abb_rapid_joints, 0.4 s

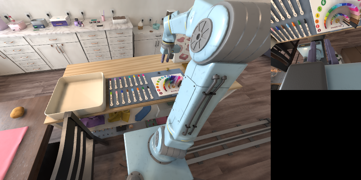R joints 23 10 10 99 -26 84 -36, 476 -104 268, 0 0 -100, 0 -100 0, 22. Torso joints 427. Camera 14 170 608, 61 -13 -78, -20 -98 0
MoveAbsJ [22.5,10.4,9.9,99.1,-26.1,83.9,-36.3], vmax, fine, tool0;
g_MoveTo 22.3;
Set_torso [426.8];

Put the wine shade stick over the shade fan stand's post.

MoveAbsJ [13.5,13.5,13.4,103.3,-24.4,74.9,-19.8], vmax, fine, tool0;
